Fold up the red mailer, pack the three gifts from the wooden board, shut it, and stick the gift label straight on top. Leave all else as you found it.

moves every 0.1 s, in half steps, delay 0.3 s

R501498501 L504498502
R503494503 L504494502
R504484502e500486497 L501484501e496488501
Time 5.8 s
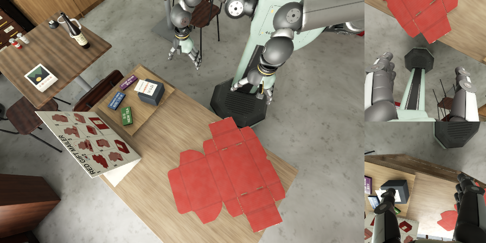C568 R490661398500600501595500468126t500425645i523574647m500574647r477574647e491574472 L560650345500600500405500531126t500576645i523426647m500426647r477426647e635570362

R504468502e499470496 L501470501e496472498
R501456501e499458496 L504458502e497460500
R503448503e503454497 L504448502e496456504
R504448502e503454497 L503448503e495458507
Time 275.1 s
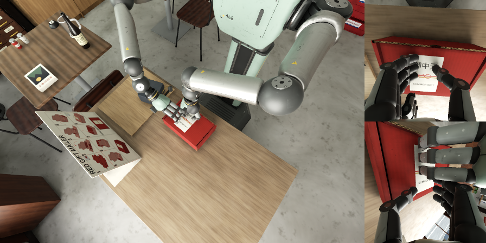C568 R477692336559571461559429462032t500474645i523524647m500524647r477524647e430605434 L496696341497600498575501434028t500524645i523478647m500478647r477477647e555592307

R491490511
R478478523
R467466535501502504500 Lt500503502r500502499
R461458546501506510500 L507510502
R462452559501510516500 L507508502
R463448566503512521500 L504504502r500500501
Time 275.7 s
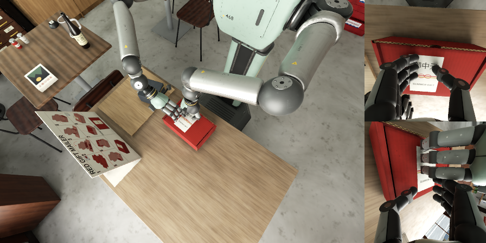C568 R475690339559571461559429461032t500474645i523524647m500524647r477524647e430604437 L496696341497600498575501434028t500524645i523478647m500478647r477477647e555592307

R464448568504514526500e499454576 L499498496501500501500r500499501
R467450565504514526500 L489492485
R475458555506512522500 L475490469499502501500
R482470540505510517500 L462492459496502501500t500499499e484490512
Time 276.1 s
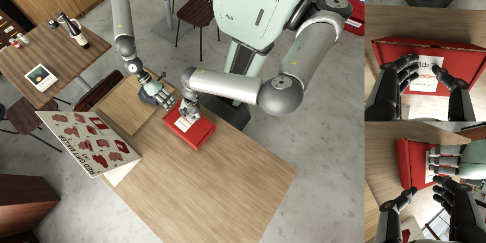C568 R466680351548577458564437456032t500474645i523524647m500524647r477524647e428596453 L496695341497600498575501434028t500523645i523478647m500478647r477479646e555592307

R490482522 L461500457e481492515
L469506466499502501500t500498499e485504511
L484510479499502501500
L496512493499500501500t500499499
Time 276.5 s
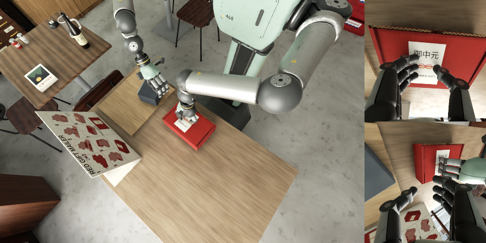C568 R459671363530585457569450448032t500474645i523524647m500524647r477524647e429590467 L490694334497600496575500434030t500526646i523478647m500478647r477478647e553591309

hold
L503508497
L507502493
L513496488t500499500
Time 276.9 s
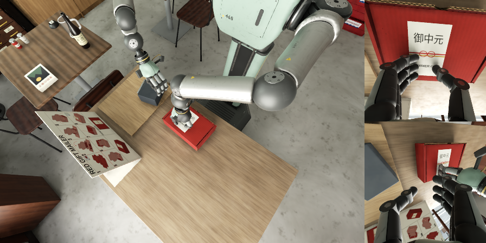C568 R458671364529586457569450448032t500474645i523524647m500524647r477524647e429589467 L486695330497600496574500433028t500524645i523479646m500478647r477478647e551591310

L528492477
L538492474
L535500476
L526508481
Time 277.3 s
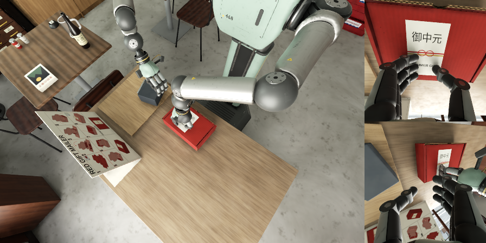C568 R458671364529586457569450448032t500474645i523524647m500524647r477524647e429589467 L486695328496600496575500433028t500524645i523478647m500478647r477478647e553591309

L515512489
L507512496
L506508497
R501500499 L507504499
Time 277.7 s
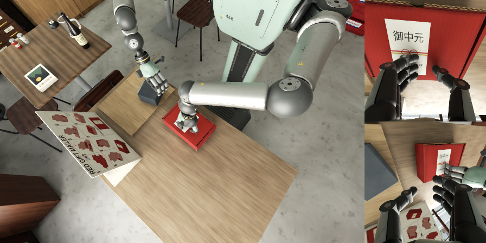C568 R458671364529586457569450448032t500474645i523524647m500524647r477524647e429589467 L493695323496600495574500433028t500523645i523478647m500478647r477478647e559591305

L507498510i500501501
L507492523
L505494536
L504500540e481500512
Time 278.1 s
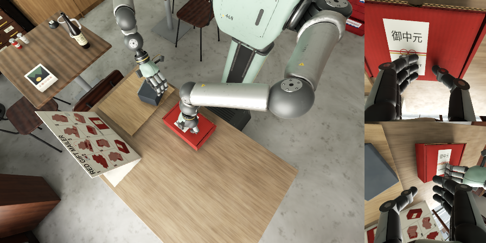C568 R458671364529586457569450448032t500474645i523524647m500524647r477524647e429589467 L493695323496600496575501433028t500523645i523477646m500478647r477478647e560591304

L504508529e485500511
L504512513e491508505
L504510504i500499500
hold
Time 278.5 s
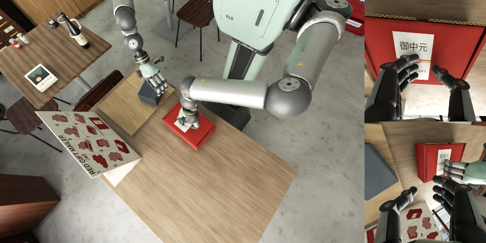C568 R458671364529586457569450448032t500474645i523524647m500524647r477524647e429589467 L494695329496600495574500433028t500523645i523478647m500478647r477478647e558590306

L507504505i500497501
L507498510i500496501
L506494524
L504492537i500497501
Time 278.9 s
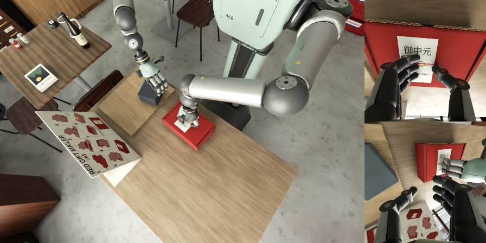C568 R458671364529586457569450448032t500474645i523524647m500524647r477524647e429589467 L494695331496600496575500433027t500523645i523480646m500479646r477478647e557591306

L505500536i500500501
L506508527i500501500
L505512514
L504512504
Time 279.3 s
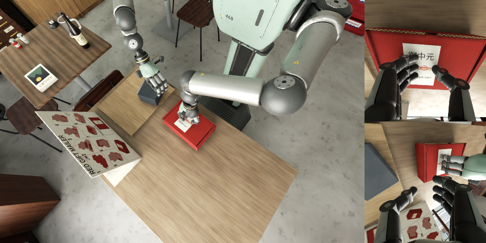C568 R458671364529586457569450448032t500474645i523524647m500524647r477524647e429589467 L494695336496600495574500433027t500523645i523477647m500478647r477478647e555591307

L504508502
L506502497i500498501
L516496491
L526490481i500498501
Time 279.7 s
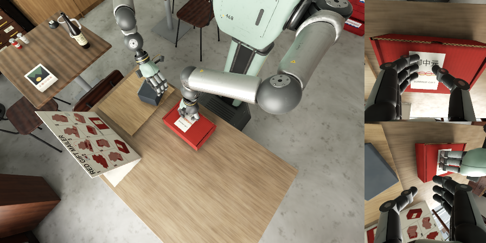C568 R458671364529586457569450448032t500474645i523524647m500524647r477524647e429589467 L494696340496600495575500433027t500524645i523480646m500479646r477478647e554592308

L534492472
L537498469e534490480
L528508477
L515512489i500501500
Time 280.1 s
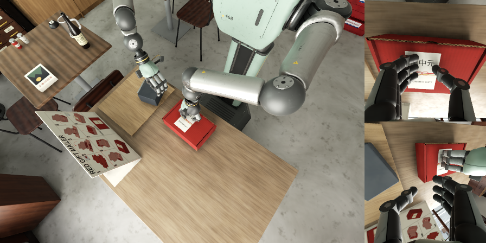C568 R458671364529586457569450448032t500474645i523524647m500524647r477524647e429589467 L497695338496600495574500433028t500523645i523478647m500478647r477478647e557591306

L507510496
L506512497
hold
hold
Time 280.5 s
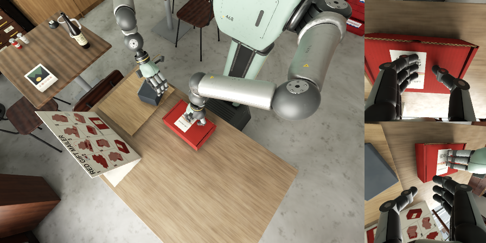C568 R458671364529586457569450448032t500474645i523524647m500524647r477524647e429590467 L502695333496600495574500433028t500523645i523477647m500478647r477478647e562590303

hold
Lr500500499
hold
Lt500501500i500502500
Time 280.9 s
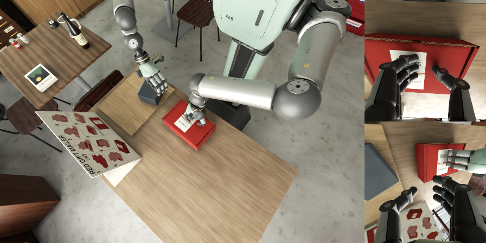C568 R458671364529586457569450448032t500474645i523524647m500524647r477524647e429590467 L502696333495600496574501433027t500523645i523477646m500478647r477478647e562590303

Rt500498500i500502500m500502500r500502500 L507508496t500503500i500500501m500497500r500498500
Rt500495500i500505500m500506500r500506500 L510490493t500507500i500496501m500493500r500494500
Rt500492500i500508500m500509500r500509500 L512470486500500500500t500512500i500491501m500488500r500491500
Rt500493500i500507500 L515446475505500506500i500490500r500491500
Rt500495500 L525434462510500508500t500506500m500494500
L535436449514500509500i500497499m500498500
L538436438516500512500
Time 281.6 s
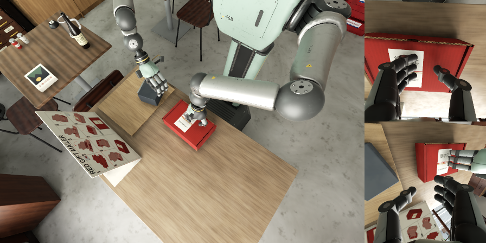C568 R458671364529586457569450448038t500472645i523527647m500527647r477527647e429590467 L503694332496600496574500433035t500527645i523475647m500474647r477475646e565589302

L539442435516502512500e602480478
L536446438515502511500e590486486
L530454446514500509500e574490492
L525466462511500506500
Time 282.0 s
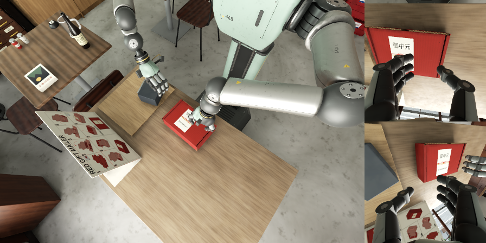C568 R458671364529586457569450448049t500466645i523533647m500533647r477533647e429590467 L509679320488599506574513434050t500534645i523467646m500467647r477468646e585583295

L514480479506500503500
hold
hold
hold
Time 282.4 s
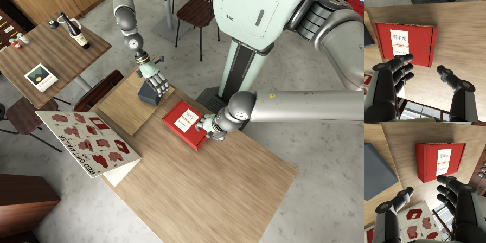C568 R458671364529586457569450448049t500466645i523533647m500533647r477533647e429589467 L516669309481597516572525435050t500534645i523467646m500467647r477468646e602580293

hold
hold
hold
hold
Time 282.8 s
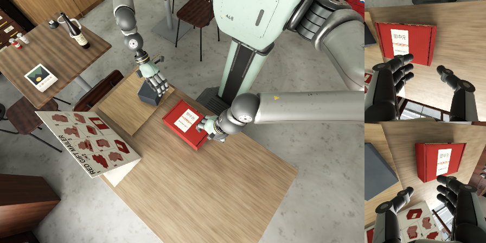C568 R458671364529586457569450448049t500466645i523533647m500533647r477533647e429589467 L516668308481597517572526436050t500534645i523467646m500467647r477468646e603580293

hold
hold
hold
hold
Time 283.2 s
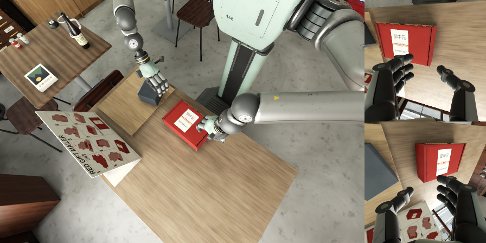C568 R458671364529586457569450448049t500466645i523533647m500533647r477533647e429589467 L516668308481597517572526436050t500534645i523467646m500467647r477468646e603580293

hold
hold
hold
hold
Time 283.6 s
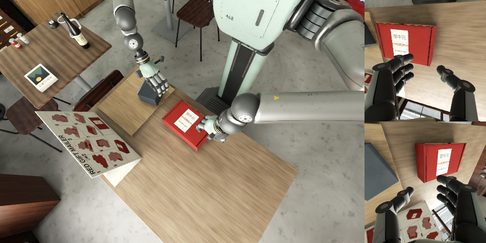C568 R458671364529586457569450448049t500466645i523533647m500533647r477533647e429589467 L516668308481597517572526436050t500534645i523467646m500467647r477468646e603580293

done
